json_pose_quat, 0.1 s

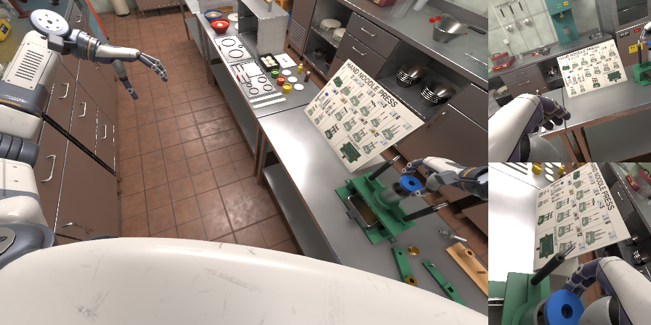R 434 -443 1001, -1 1 -100, 100 1 -1, 47, tips 15 15 124, 24 76 125, 7 78 125, -10 43 56, -22 42 51. L 567 375 1143, -15 -42 -90, -59 76 -26, 90, tips 15 6 124, 20 -99 125, 4 -99 125, -12 -99 121, -28 -99 105. Base. Head 9 58. Camera 118 11 1502, 52 8 -85, 16 -99 0
{"right": {"position": [0.434, -0.443, 1.001], "rotation": [0.009, -0.705, -0.709, -0.001], "gripper": 0.047, "thumb": [0.015, 0.015, 0.124], "index": [0.024, 0.076, 0.125], "middle": [0.007, 0.078, 0.125], "ring": [-0.010, 0.043, 0.056], "little": [-0.022, 0.042, 0.051]}, "left": {"position": [0.567, 0.375, 1.143], "rotation": [0.136, 0.293, -0.928, 0.184], "gripper": 0.090, "thumb": [0.015, 0.006, 0.124], "index": [0.020, -0.099, 0.125], "middle": [0.004, -0.099, 0.125], "ring": [-0.012, -0.099, 0.121], "little": [-0.028, -0.099, 0.105]}, "base": [0.000, 0.000, 0.000], "head": [0.157, 1.012]}

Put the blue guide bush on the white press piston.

{"right": {"position": [0.434, -0.443, 0.995], "rotation": [0.008, -0.705, -0.709, 0.000], "gripper": 0.032, "thumb": [0.016, 0.029, 0.123], "index": [0.023, 0.068, 0.124], "middle": [0.006, 0.069, 0.124], "ring": [-0.010, 0.042, 0.056], "little": [-0.021, 0.041, 0.052]}, "left": {"index": [0.021, -0.100, 0.125]}, "head": [0.155, 1.011]}
